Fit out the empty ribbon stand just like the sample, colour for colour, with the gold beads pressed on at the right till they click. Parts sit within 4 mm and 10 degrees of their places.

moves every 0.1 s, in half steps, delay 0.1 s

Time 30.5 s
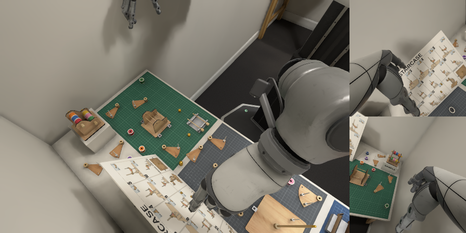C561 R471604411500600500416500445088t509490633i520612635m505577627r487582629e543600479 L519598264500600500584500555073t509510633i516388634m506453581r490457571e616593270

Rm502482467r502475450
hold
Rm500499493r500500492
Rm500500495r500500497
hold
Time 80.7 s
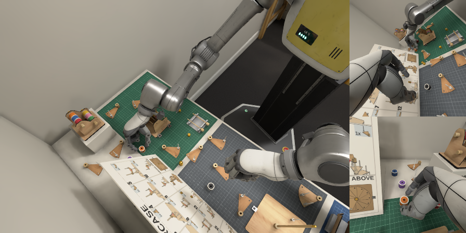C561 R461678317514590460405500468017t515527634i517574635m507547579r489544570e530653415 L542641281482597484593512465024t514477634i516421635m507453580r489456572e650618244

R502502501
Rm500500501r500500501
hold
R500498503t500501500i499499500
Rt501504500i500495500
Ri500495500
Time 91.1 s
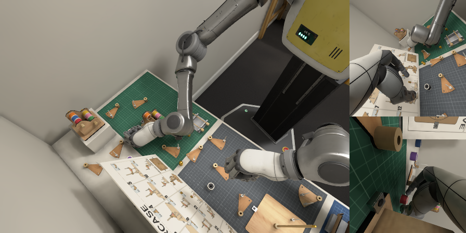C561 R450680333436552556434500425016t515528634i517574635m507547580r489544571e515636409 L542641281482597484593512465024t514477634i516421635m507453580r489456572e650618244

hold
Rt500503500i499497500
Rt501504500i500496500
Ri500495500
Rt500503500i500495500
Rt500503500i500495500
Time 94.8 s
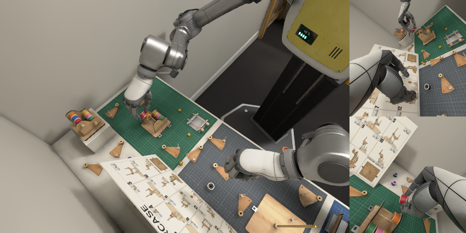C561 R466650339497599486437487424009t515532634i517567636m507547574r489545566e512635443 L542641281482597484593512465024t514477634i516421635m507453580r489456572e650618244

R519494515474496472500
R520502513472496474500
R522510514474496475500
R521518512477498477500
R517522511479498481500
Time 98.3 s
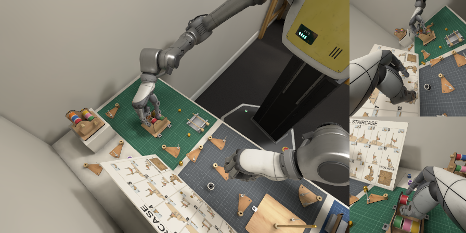C561 R474664339528584454434482427019t515526634i516575636m507547579r489544571e526648452 L542641281482597484593512465024t514477634i516421635m507453580r489456572e650618244

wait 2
R503482502
R504464505
R501446506t499497500i500503500
R493442499500502497500
R473458469501508496500
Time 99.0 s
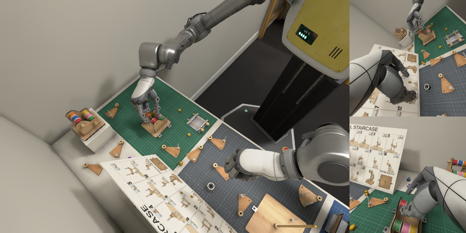C561 R474657340528584454433482428020t514525635i516577636m507547580r489543571e524646452 L542641281482597484593512465024t514477634i516421635m507453580r489456572e650618244

R453482433503512492500
R443506410503516490500
R441518406503520490500
R442526409503522490500
R444528409503524490500
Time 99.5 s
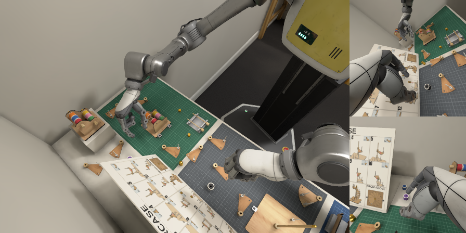C561 R463655324529583453425489435023t514523635i516578636m507547580r489543571e517642434 L541641281482597484593512465024t514477634i516421635m507453580r489456572e650618244

R445532411503522490500
R448538414503520492500
R454542426502518494500
R464542439502514497500
R473534459501510498500
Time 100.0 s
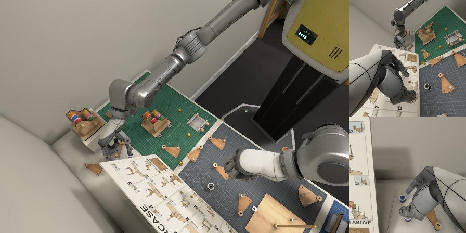C561 R448665301530581450414499449023t514523635i516578636m507547580r489543571e514635407 L542641281482597484593512465024t514477634i516421635m507453580r489456572e650618244

R482522474502508501500
R491512488
hold
hold
hold
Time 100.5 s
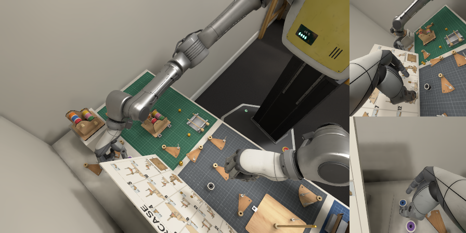C561 R444670295528582449412500452023t514523635i516578636m507547580r489543571e515630397 L542641281482597484593512465024t514477634i516421635m507453580r489456572e650618244

R498514496t500503499i500497499
R496530489t501507499i501494499m500500498r500500498
R499534489t501503500i500498500m500500501r500500501
R502530491t500502500i500498500m499500500r499500500
R504522495499502502500t500503500i500497500m500500498r500500498
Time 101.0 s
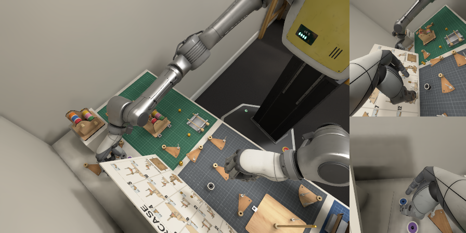C561 R443676293528582449412500452017t515528634i517575635m507547580r489543571e516628393 L542641281482597484593512465024t514477634i516421635m507453580r489456572e650618244

R505518496t500499500i499500500m500501500r500500501
R506514499m500500501r500500501
R506506499
R503502502500500500500m500500501
hold
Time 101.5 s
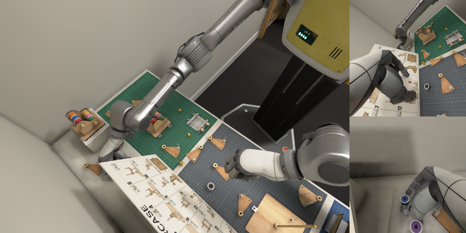C561 R444680291527582449412499453017t515527634i516575635m507547580r489543571e517628390 L542641281482597484593512465024t514477634i516421635m507453580r489456572e650618244

hold
Rt500501500i500498500
Rt500504500i500495500
hold
Rt501504500i501494500
Rt501504500i501494500
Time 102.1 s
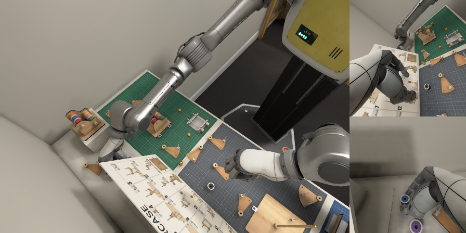C561 R444680291527582449412500453013t515530634i516571636m507547580r489543571e517628389 L542641281482597484593512465024t514477634i516421635m507453580r489456572e650618244

hold
Rt500499500i500499500
Rt500504499i500495498m500500499r500500499
Rm500500497r500500497
R503490502t500505499m500500496
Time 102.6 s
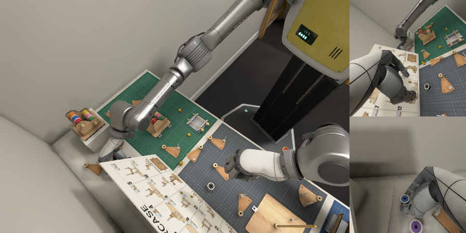C561 R444680291527582449412500453010t515531634i517567635m507547580r489543571e517628389 L542641281482597484593512465024t514477634i516421635m507453580r489456572e650618244

R503480502r500500497
R502468504m500500497r500501497
R504462505m500500497
R503470502
R503486502
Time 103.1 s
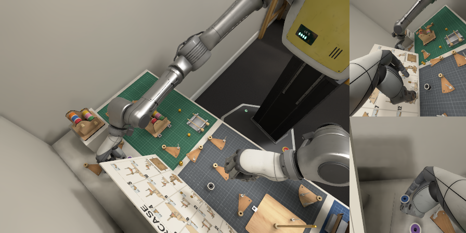C561 R444674292527582449412499453010t515531634i517567635m507547574r489544566e516628391 L542641281482597484593512465024t514477634i516421635m507453580r489456572e650618244

hold
hold
R511482516
R519466530
R530452553
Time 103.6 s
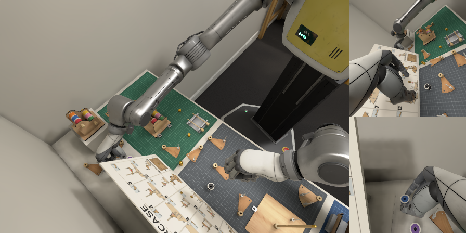C561 R445671293527582449412499453010t515531634i517567635m507547574r489544566e516629393 L542641281482597484593512465024t514477634i516421635m507453580r489456572e650618244

R538446568
R545446583
R550452589
R553460592e508532595
R554466593503498500500
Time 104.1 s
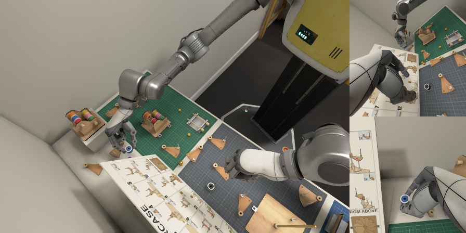C561 R455659311526582448411499454010t515531634i517567635m507547574r489544566e518641414 L542641281482597484593512465024t514477634i516421635m507453580r489456572e650618244

R556470594508496503500
R554472590513496510500
R546476571521494516500
R536482551527494521500
R525488527530494523500
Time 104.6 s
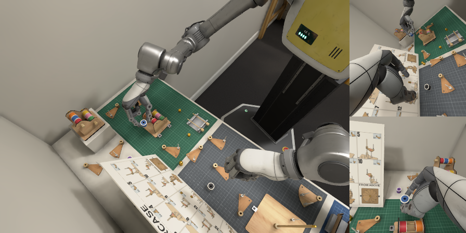C561 R467652332518589458413495452010t515531634i517567635m507547574r489544566e521646436 L542640281482597484593512465024t514477634i516421635m507453580r489456572e650618244

R516494512530496523500
R512496504529496525500
R510496503530496526500
R509498505530496526500
R510498503529496525500t500505499i501496500r500500499
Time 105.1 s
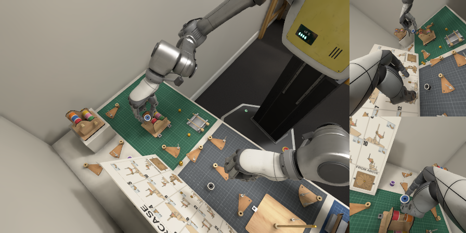C561 R470652336500598480416490447010t515531634i517567635m507547574r489544566e517642436 L541641281482597484593512465024t514477634i516421635m507453580r489456572e650618244

R510498503529496525500
R510498503529496525500t500505499
R510500503529496525500
R510500503529496525500
R510500503530496526500
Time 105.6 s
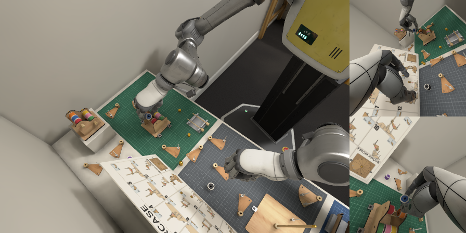C561 R471652338476597507421485441009t515532634i517567636m507547574r489544565e514638432 L542641281482597484593512465024t514477634i516421635m507453580r489456572e650618244

R509500505529496528500e485480481
R509502505528496526500
R509500505529496525500
R512502504529496525500
R511502506529496525500
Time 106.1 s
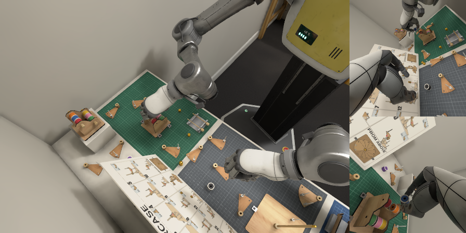C561 R472652339454584530427483434009t515532634i517567636m507547574r489544565e511635427 L542641281482597484593512465024t514477634i516421635m507453580r489456572e650618244

R509504507529496525500
R509502507527496524500
R508506506526498522500
R508510506521498519500
R503518502513498513500e500496490
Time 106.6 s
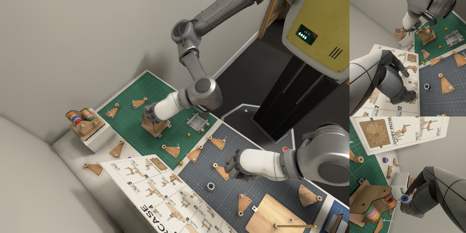C561 R474652341437563546432485428009t515532634i517567636m507547574r489544565e510633423 L542641281482597484593512465024t514477634i516421635m507453580r489456572e650618244

R502524501e501500496
R499516502503500502500
hold
R502498501
hold
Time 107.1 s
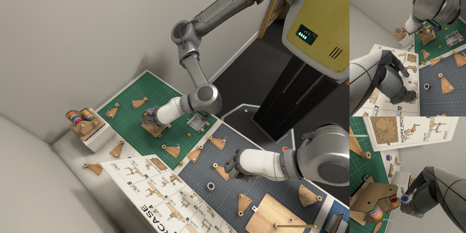C561 R474656341434557549433486427009t515532634i517567636m507547574r489544565e510633421 L542641281482597484593512465024t514477634i516421635m507453580r489456572e650618244

hold
hold
R499504502498498499500
R498508503497498498500
R498516503
R497520500
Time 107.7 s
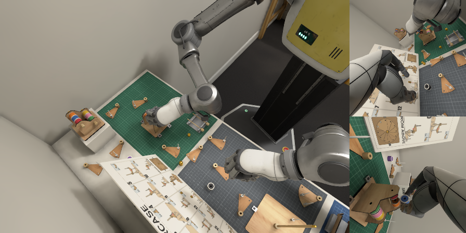C561 R473657341434559547434486426009t515532634i517567636m507547574r489544565e510633422 L542641281482597484593512465024t514477634i516421635m507453580r489456572e650618244

R498526499
R498526499
R500522500
R500516500t500503499i500496499
Rt500501500i500499500
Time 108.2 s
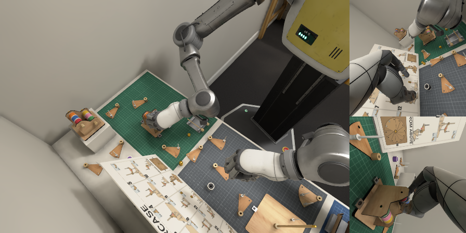C561 R473664340435559547434486426009t515532634i517567636m507547574r489544565e512635422 L542641281482597484593512465024t514477634i516421635m507453580r489456572e650618244

R500502503t500499500i500501500
hold
R500500503t500499500i500501500
Rt500499500i500501500
Rt500497500i500503500
Rt499495500i499507500m500500502r500500502
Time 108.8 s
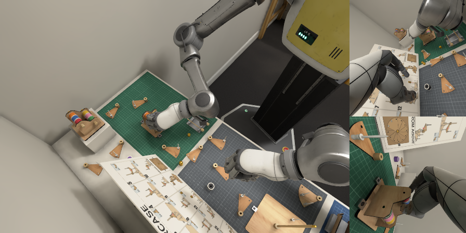C561 R473665340434559547434486426012t515530634i517569636m507547574r489544565e512636422 L542641281482597484593512465024t514477634i516421635m507453580r489456572e650618244

Ri499506499m500499503r500499504
Rt500499500m500499504r500499505
Ri500500499m500499503
Rm500500502
Rm500501502r500500501
hold
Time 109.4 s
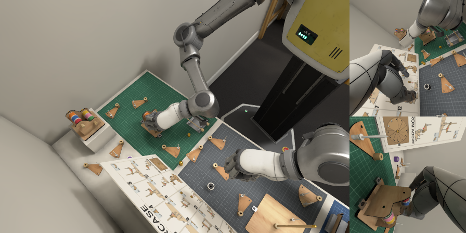C561 R473665340434559547434486426018t515527634i517575635m507546579r489543571e512636422 L542641281482597484593512465024t514477634i516421635m507453580r489456572e650618244

hold
R503484502m499500501
R505468504
R510456503
R520456503501502498500t500502500e490486490
R543476513506504499500i500501500e501498486
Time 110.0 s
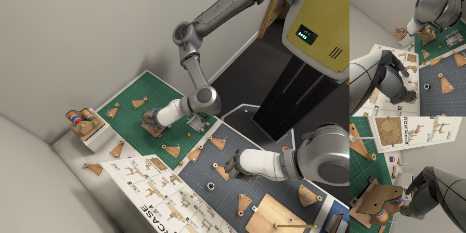C561 R474658341434559547434486426018t515527634i517575635m506547580r489543571e511635422 L542641281482597484593512465024t514477634i516421635m507453580r489456572e650618244

R564504525510508497500t500505499i500497500m500500498r500500499e515518487
R576530536512512497500t500501500i499500500m500501500r500500501e529534489
R579542541512514497500i500501500e549558492
R578546540512514497500t500503500i500498500m501500500r500500499e594600497
R573546539512514497500t500499500i500499500m500500501r501500500e624618500
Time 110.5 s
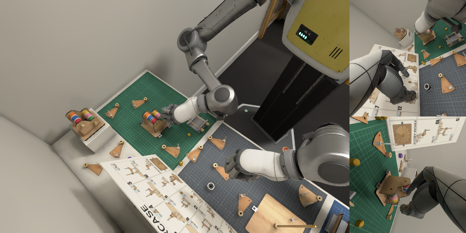C561 R491662348440557556428493431016t515529634i517575635m506547579r489543572e516640421 L542641281482597484593512465024t514477634i516421635m507453580r489456572e650618244

R565540538512512497500t500501500e621598500
R555534533511510499500t500498500i500499500r500500501e596568501
R542526525510508500500e568544500
R529520518e547528498
R515508509e524512498
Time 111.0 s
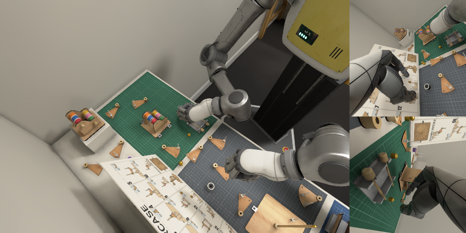C561 R505671356446553566423500437015t515529634i517573635m507547580r489543572e541662421 L542641281482597484593512465024t514477634i516421635m507453580r489456572e650618244

hold
hold
R500500503
hold
hold
hold
R500500503
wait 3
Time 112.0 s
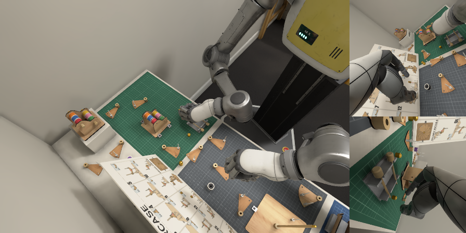C561 R506672356446552566422500437015t515529634i517573635m507547580r489543572e545664422 L542641281482597484593512465024t514477634i516421635m507453580r489456572e650618244

R488512506500502500500t500503500i499498500e513506503
R478524508t501504500i500496500e525514507
R479530511i500496500e534518511
R485528513r500500499e534518511
R490524513t500505499i500495499m500500497r500500497e531514512
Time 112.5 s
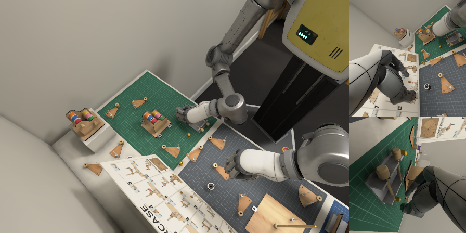C561 R502677358447552567422501438009t516533634i517570635m507547580r489543572e549666423 L542641281482597484593512465024t514477634i516421635m507453580r489456572e650618244

R493518512t500499500i499500500m500500501r501500500e524512508
R495512509t500503499i500496499m500500499r500500499e519508505
R497508508t500498501i500501501m500500502r500500502e517508501
Rt500502500i500498500m500501500r499500500
Rt500503499i500496499m500500497r500501498
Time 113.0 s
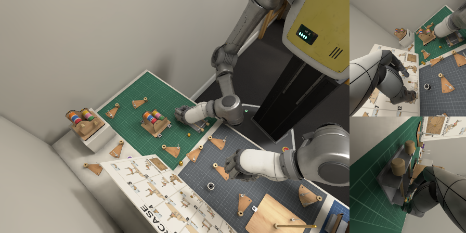C561 R501681359447552567422501438006t516534634i517567635m507547580r489543571e555669425 L542641281482597484593512465024t514477634i516421635m507453580r489456572e650618244

Rt500499500i500501500m500500501r500500501
Rt500501501i500498501r500500501
Rt500501501i500498501m500500502
R500496503t500503500i500495500
R500488503t501505500i501494500
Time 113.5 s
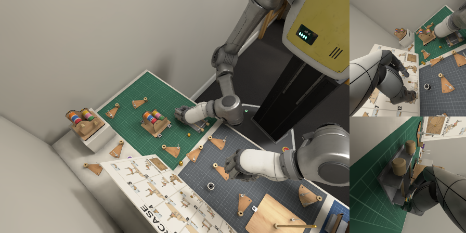C561 R501681359447552567422501438003t516536634i517564636m507547580r489544571e556669425 L542641281482597484593512465024t514477634i516421635m507453580r489456572e650618244

R500476503i501494500
R502464501t500503499i501496498
R502466501t500505498i501494497m500500497r500500497
hold
R500494503t501509498i501493498m500500496r500500497
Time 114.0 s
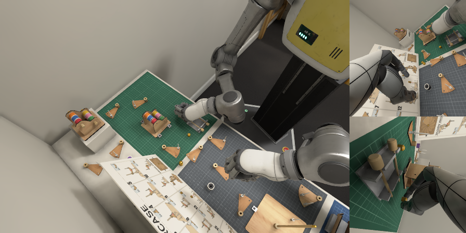C561 R501675359447552567422500438001t516537634i518561635m507547579r489544571e555669424 L542641281482597484593512465024t514477634i516421635m507453580r489456572e650618244

Rt501509498i501493499m500500497r500500497
hold
Ri501492498m500500497r500501497 Lt500501500i500498501
Lt499508501i500490502
Rt501507498m500500497r500501498 Lt497519502i500481502
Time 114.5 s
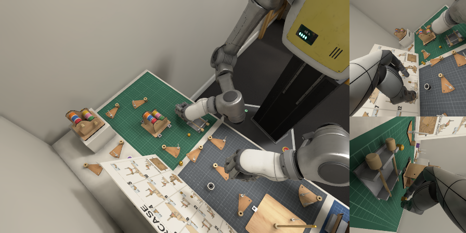C561 R501674359447552567422500438000t517538634i517562636m507547574r489544565e555669424 L542641281482597484593512465025t514478634i516420636m507453580r489456572e650618244

Lt496526500i500473499
Lt496525497i500478497
Li501487497
Lt499508498
Li500496499
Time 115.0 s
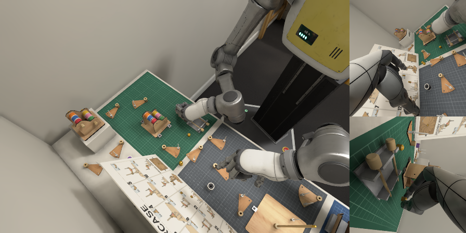C561 R501674359447552567422500438000t516538634i517561636m507547572r489545564e555669424 L542641281482597484593512465069t509508633i516392636m507453580r489456572e650618244

hold
R496492502496500499500t501506499
R489478504491496495500i501493498m500500501
R481462505482492491500t501506499i501494498r500500501e498498506
R474448508474490488500m500500502e511504506
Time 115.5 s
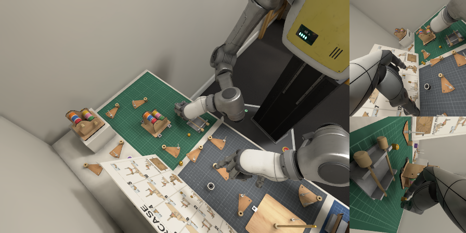C561 R499672359447556564423500436000t516537635i517561636m507547572r489545564e554668424 L542641281482597484593512465074t509511633i516388634m507453580r489456572e650618244

R469444507470488487500t501506498r500500502e508502506
R468450508468486485500i501495498
R468466508467486484500m500500501 L500502510500496500500t501493501i500503501
R471480511465486486500t501505499r500499501 L497508523503488502500t502490501i500507501
R473490509465486486500i500495499m500500501 L494516541508480503500t502488501i500510501
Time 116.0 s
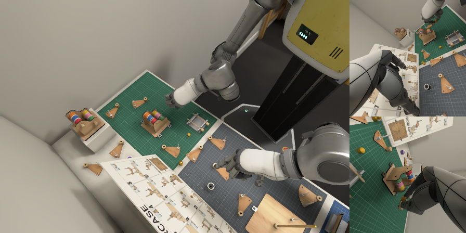C561 R492662360451577540430491430000t516538635i518561636m507547574r489545566e555669427 L542641282482597484594512467069t509507633i516390635m507453580r489456572e650619244

R474492510465486486500 L493524555510474503500t502489500i500510500
R474496510467486484500 L490530565512468504500t502489497i500510499
R474496510467486484500 L489532570514464505500t502489494i500510496
R473498509464486485500 L489532573515462507500t503490491i500510493
R473498509464486485500 L491534574515462504500t502490491i500510490
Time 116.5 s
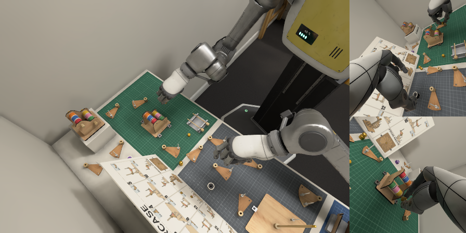C561 R485661360459591509436479426001t516538635i517562636m507547575r489544567e556669436 L539648297482598490598518494041t513488630i516408633m507453580r489456572e643636255

R474498510464486485500 L491534574515464504500t502490494i500510492
R474498510467486484500 L490534571514464505500t502491497i501510495
R474498508467486484500 L490536571514462505500i501510498
R474500508467486484500 L490536571514462505500i501506500
R474502508465486483500 L490534571514464505500t500498500i500505500e470550591
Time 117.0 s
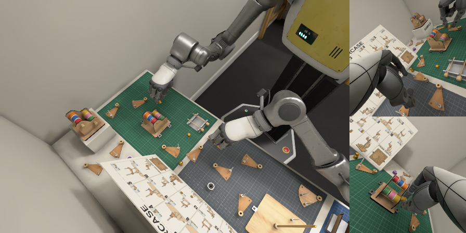C561 R479661361472594480441467426001t516538635i517562636m507547575r489544567e556668445 L537656313480598497594520526021t515475622i517423624m507453580r489456572e634655276

R473502509464486485500 L490534571514464505500t500497500i500504500e473542590
R471504508464486485500 L490534571515464504500e478538594
R469508507467486484500 L490534571515464504500t500496500e481534596
R468518505467486484500 L492532565514466505500t500498499i500502499m500500499r500500499e486528590
R465528506467486484500 L493528558512470504500t500499500i500501500m500499500e490520578
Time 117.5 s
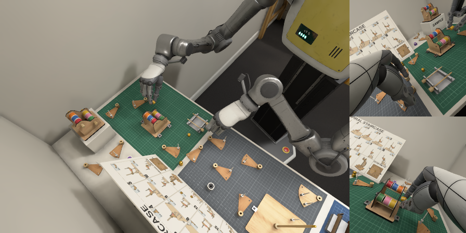C561 R472662361491585447445452432001t516538635i517562636m507547575r489544567e553665455 L533666333475597503578518560014t516471622i518429624m507453580r489456572e628666301

R468536505468488485500 L496522545510476503500t500499500m500499500e492512562
R473538502473490486500 L498516532508482503500t500499500i500502500m500500499r500500498e494508544
R484540498480494490500 L501510518503488502500t500500501i500501500m500500501r500500501
R498536493489496494500 L501502508502496501500t500499500i500499500r500500501
R506526492 Li500499500
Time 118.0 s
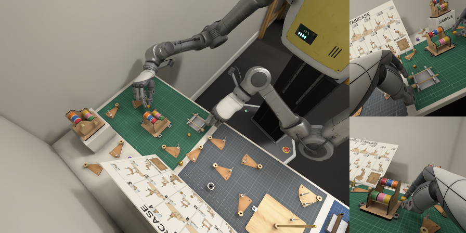C561 R465671361505570429445443440001t516538635i517562636m507547575r489544567e548662459 L532671342472596505566515574012t516470622i518430624m507453579r489456571e626670315

hold
R504502498
hold
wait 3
R505496496 L502500497
hold
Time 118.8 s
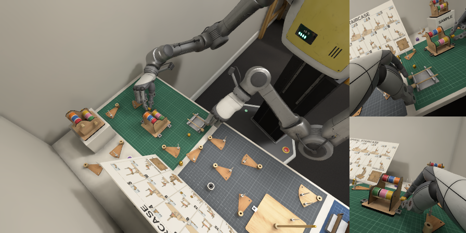C561 R466673360506570429445443439001t516538635i517562636m507547575r489544567e549663458 L532671343472596506566515573012t516469622i518429624m507453580r489456572e626670315

hold
hold
L499514494t500497500i500503500
L496530489501498498500t500498500i500503499m500500499r500500499
L496536489t500499500i500501500m500501500r500501500
